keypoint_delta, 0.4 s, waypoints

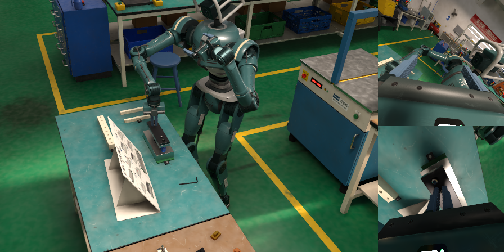R -140 1244 1733, 0 100 0, 99 0 15, 8. L 59 759 1686, -56 11 82, 72 -41 55, 110. Base. Camera 1367, 2 59 81, 100 -4 0

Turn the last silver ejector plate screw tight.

R500500500511500511492500488 L500500500 B500500500
